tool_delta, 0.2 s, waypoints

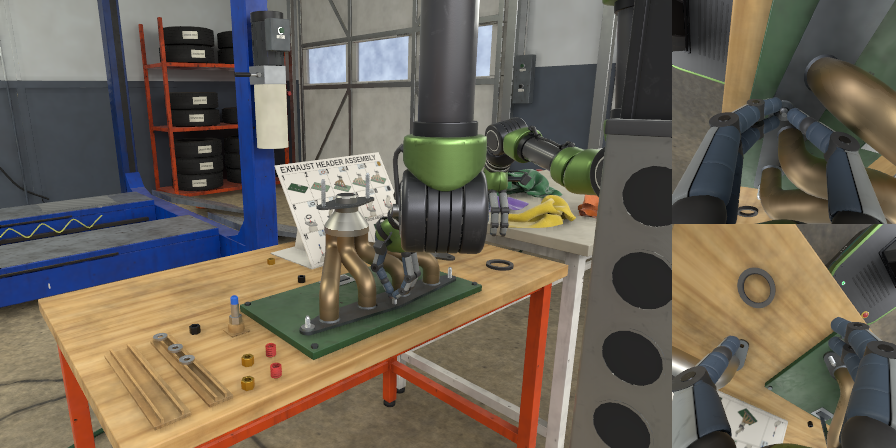R 388 322 1216, 0 100 0, -3 0 -100, 100, tips 0 -59 145, 12 58 147, -12 58 146. L 117 395 973, 0 100 4, -80 -3 59, 7, tips 0 12 145, 12 -11 147, -12 -12 147. Base. Camera 453, 0 25 97, 100 1 0

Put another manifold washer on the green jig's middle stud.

R500500500500500500501t500500500i500501500m500500500 L500500499500500501493t500500499i500498499m500500499 B500500500
